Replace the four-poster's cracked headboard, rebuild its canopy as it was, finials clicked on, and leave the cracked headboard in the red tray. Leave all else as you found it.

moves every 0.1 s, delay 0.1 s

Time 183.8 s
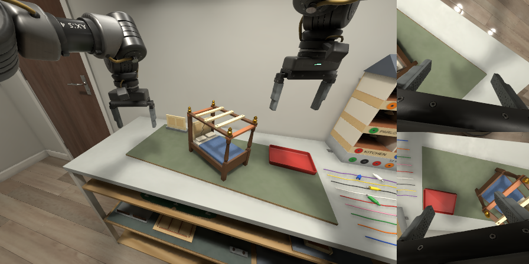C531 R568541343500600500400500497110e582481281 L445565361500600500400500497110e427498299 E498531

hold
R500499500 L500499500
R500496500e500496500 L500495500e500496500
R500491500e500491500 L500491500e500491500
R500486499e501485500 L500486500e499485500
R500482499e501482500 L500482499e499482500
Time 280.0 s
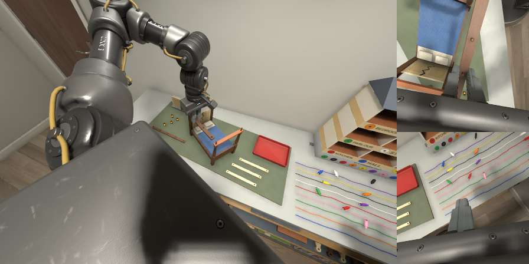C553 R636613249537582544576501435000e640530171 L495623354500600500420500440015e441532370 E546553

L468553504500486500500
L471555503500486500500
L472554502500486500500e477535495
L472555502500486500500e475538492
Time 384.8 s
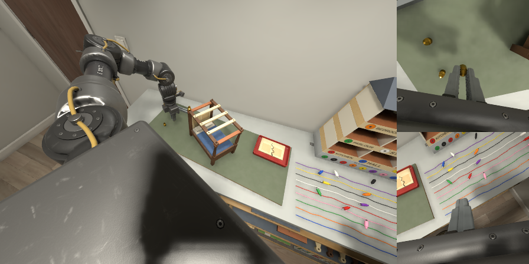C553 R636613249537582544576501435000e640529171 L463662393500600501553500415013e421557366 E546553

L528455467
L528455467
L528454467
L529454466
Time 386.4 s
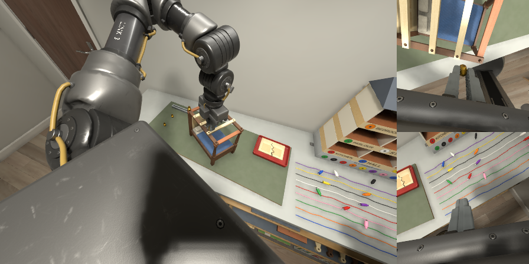C553 R636613249537582544576501435000e640529171 L513613335499600501553501415013e469519368 E546553

L510504487
L504507495
L501508499
L500506500
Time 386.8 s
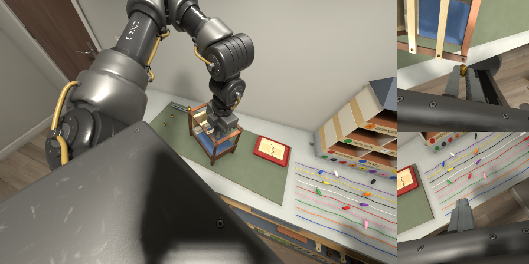C553 R636613249537582544576501435000e640529171 L519614328500600500552500415013e479519366 E546553

L500503500
hold
hold
hold
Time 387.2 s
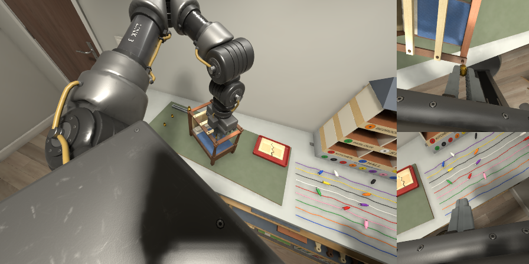C553 R636613249537582544576501435000e640529171 L519616329500600500553500415013e479521366 E546553

L499507500
L500513500
L500517500
L500516500
L500515500
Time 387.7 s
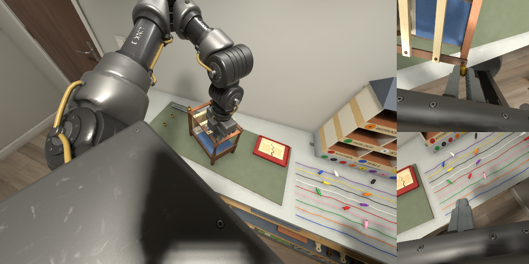C553 R636613249537582544576501435000e640529171 L519620329500600500553500415013e481524367 E546553

L499512500
L499507500
hold
hold
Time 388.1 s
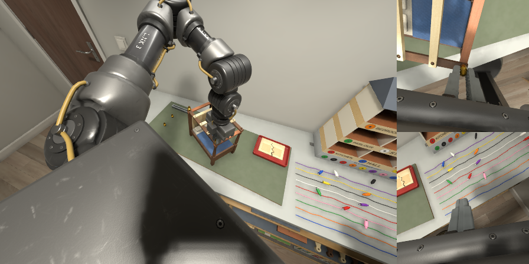C553 R636613249537582544576501435000e640529171 L519625329500600500553500415013e482528368 E546553

hold
L500506500
L500511500
L500515500
L500518500
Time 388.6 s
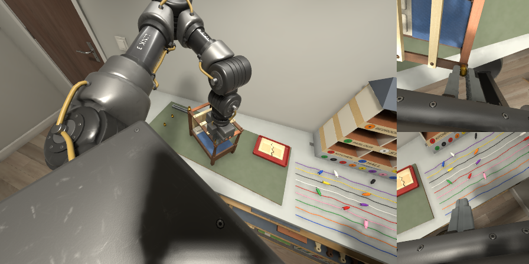C553 R636613249537582544576501435000e641529172 L519625329500600501553500415013e482529369 E546553

L499519501
L499518501
hold
hold
